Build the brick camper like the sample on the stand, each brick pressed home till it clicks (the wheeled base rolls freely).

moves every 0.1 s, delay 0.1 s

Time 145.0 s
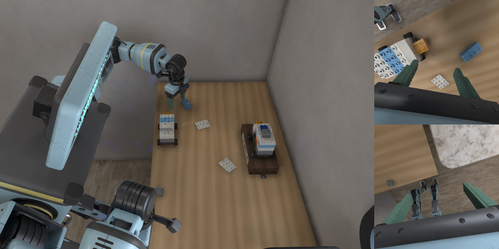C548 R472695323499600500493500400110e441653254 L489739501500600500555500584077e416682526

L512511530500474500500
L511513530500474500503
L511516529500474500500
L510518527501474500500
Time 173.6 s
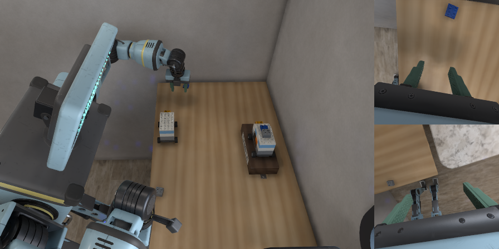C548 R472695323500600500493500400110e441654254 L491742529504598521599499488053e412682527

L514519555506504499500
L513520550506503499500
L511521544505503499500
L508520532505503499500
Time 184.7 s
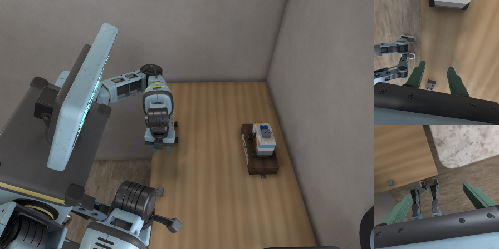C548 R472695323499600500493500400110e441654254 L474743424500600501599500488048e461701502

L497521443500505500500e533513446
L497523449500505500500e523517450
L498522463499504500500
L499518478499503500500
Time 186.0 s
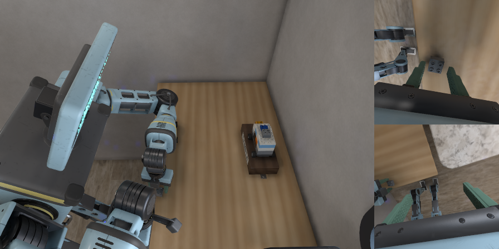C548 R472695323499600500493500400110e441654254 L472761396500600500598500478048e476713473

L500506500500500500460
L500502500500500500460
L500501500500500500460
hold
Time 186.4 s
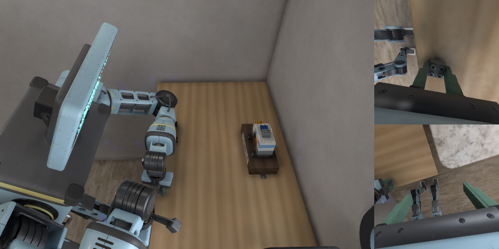C548 R472695323499600500493500400110e441654254 L472765396500600500598500478031e475715473

L500499500
L500492500
L500483502
L501470511500498500500
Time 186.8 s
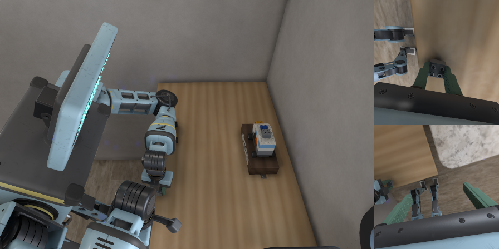C548 R472695323499600500493500400110e441654254 L472762397500600500598500478031e475714473

L502460523500496500500e500474522
L503460539500495500500e493463539
L504466550500495500500e482463550
L504472556500495501500e470472555
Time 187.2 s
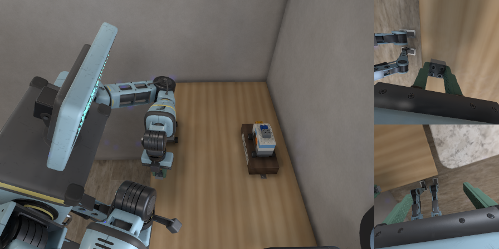C548 R472695323499600500493500400110e441653254 L473746409501600500599499484031e475703483

L504477559500495501500e461478554
L504481561501495500500
L505483561501495500500
L505486561500495500500
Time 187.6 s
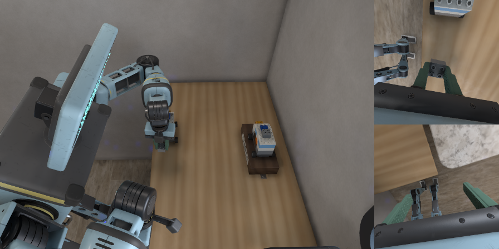C548 R472695323499600500493500400110e441654254 L475737435500600500600500491031e458693507

L505490562500495500500
L505494559500495500500
L504498553500495500500
L504503540501495500500
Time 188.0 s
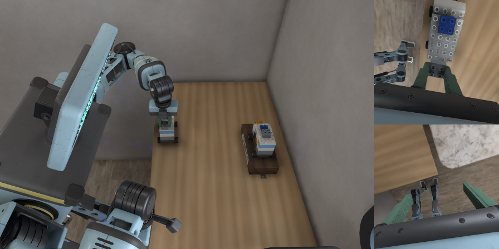C548 R472695323500600500493500400110e441654254 L477733461500600499600500499031e433687522

L503507526501496500500
L501506513
hold
hold
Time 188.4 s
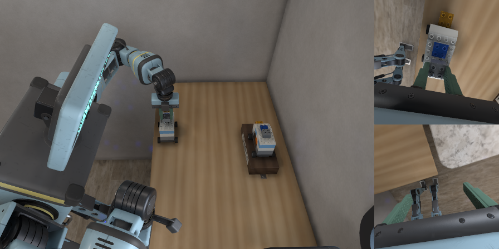C548 R472695323499600500493500400110e441654254 L477735471500600500600500503031e422684525

hold
L500506500
L500511500
L500510500
L500506500
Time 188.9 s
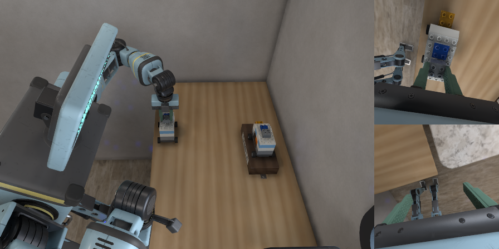C548 R472695323499600500493500400110e441654254 L477737471500600500600500503031e422685525

L500506500
L499508500
L499511500500500501500
L499512500499500502500
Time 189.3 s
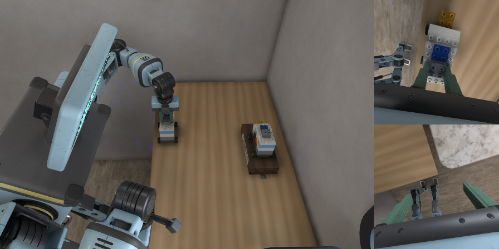C548 R472695323500600500493500400110e441654254 L477739471501600500600499503031e422685525

L499513500
hold
hold
L499507501500500501500
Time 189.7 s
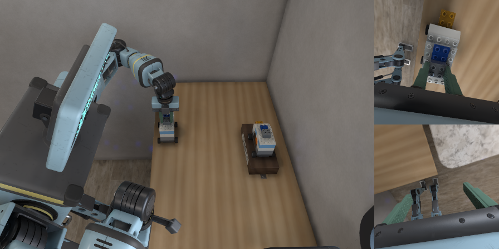C548 R472695323500600500493500400110e441654254 L477739471500600500600500503031e422685525

L499502501500500500514
L500501501
hold
hold
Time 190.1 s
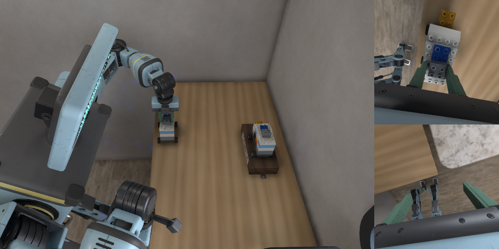C548 R472695323499600500493500400110e441654254 L477739471500600500600500503045e422685525

L500498500
L500489500
L500478500
L499466501
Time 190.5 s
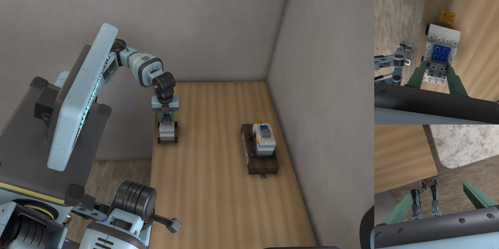C548 R472695323499600500493500400110e441654254 L477738471500600500600500503045e422685525

L497457502500500500533
L494451505
L490452509500500501540
L488465511500500501540
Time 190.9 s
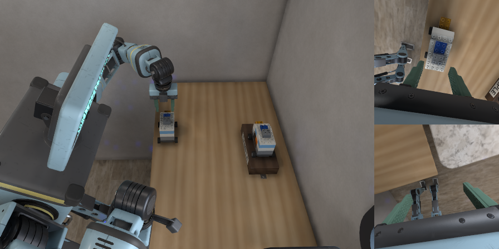C548 R472695323499600500493500400110e441654254 L476720472501600500600499503061e422682525

L489480511500500500535
L493492507
hold
hold
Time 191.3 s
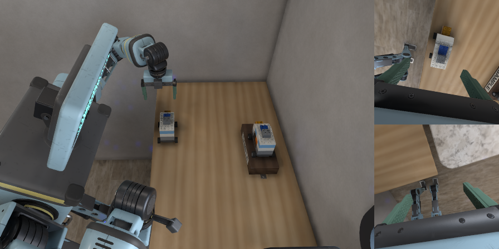C548 R472695323499600500493500400110e441654254 L472709477500600500600500504110e418680526

hold
hold
hold
hold
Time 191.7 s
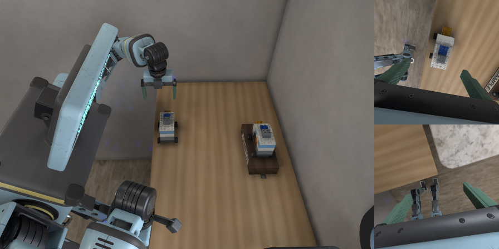C548 R472695323499600500493500400110e441654254 L472709477500600500600500503110e419680526

hold
hold
hold
hold
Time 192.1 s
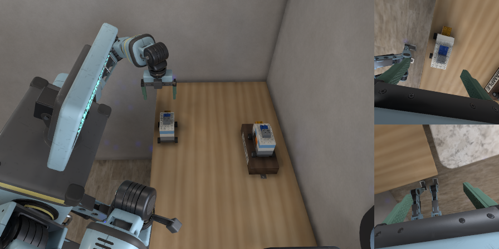C548 R472695323499600500493500400110e441654254 L472709477500600500600500504110e419680526

hold
hold
hold
hold
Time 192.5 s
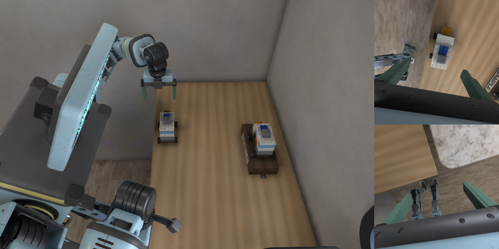C548 R472695323499600500493500400110e441654254 L472709477500600500600500504110e419680526

done
